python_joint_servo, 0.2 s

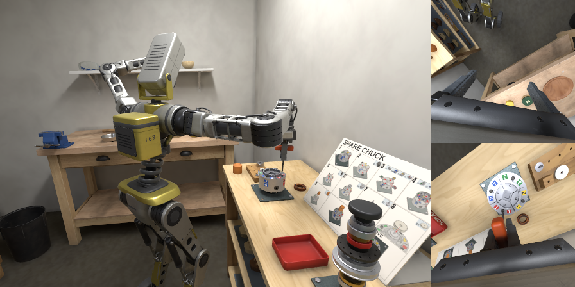R joints 78 98 -70 114 93 -96 76, 312 -463 184, 1 -2 -100, 87 50 0, 15. L joints -3 131 30 101 136 -101 29, 331 316 410, 0 0 -100, 0 100 0, 110. Torso joints 432. Base. Camera -552 -799 509, 74 60 -28, 62 -78 -3
right.servo_j([1.360, 1.712, -1.222, 1.986, 1.630, -1.679, 1.329])
right.gripper.move(0.015)
left.servo_j([-0.061, 2.294, 0.531, 1.764, 2.382, -1.766, 0.504])
left.gripper.move(0.110)
torso.move(0.432)
base.move(0.000, 0.000, 0.000)

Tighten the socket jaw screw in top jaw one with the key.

right.servo_j([1.384, 1.710, -1.225, 1.977, 1.641, -1.698, 0.819])
right.gripper.move(0.000)
left.servo_j([-0.061, 2.294, 0.531, 1.763, 2.382, -1.767, 0.504])
